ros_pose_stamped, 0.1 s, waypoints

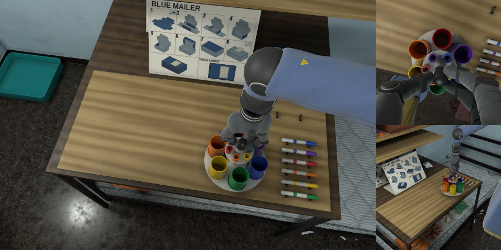R 607 -358 1000, 0 0 -100, 3 -100 0, 16, tips 0 -19 176, 15 19 178, -15 21 178. Base. Camera 268 -207 1797, 44 1 -90, 0 -100 -1
pose: {position: {x: 0.6066, y: -0.3581, z: 0.9998}, orientation: {x: 1.000, y: 0.015, z: 0.000, w: 0.002}}
gripper: {position: 0.0161}
thumb: {thumb_x: 0.0000, thumb_y: -0.0189, thumb_z: 0.1763}
index: {index_x: 0.0152, index_y: 0.0188, index_z: 0.1776}
middle: {middle_x: -0.0152, middle_y: 0.0207, middle_z: 0.1777}
base: {forward: 0.0000, left: 0.0000, turn_left: 0.000}

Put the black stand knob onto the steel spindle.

pose: {position: {x: 0.6077, y: -0.3583, z: 0.9993}, orientation: {x: 0.982, y: -0.189, z: -0.001, w: 0.002}}
gripper: {position: 0.0011}
thumb: {thumb_x: 0.0000, thumb_y: -0.0084, thumb_z: 0.1723}
index: {index_x: 0.0152, index_y: 0.0123, index_z: 0.1752}
middle: {middle_x: -0.0152, middle_y: 0.0117, middle_z: 0.1747}
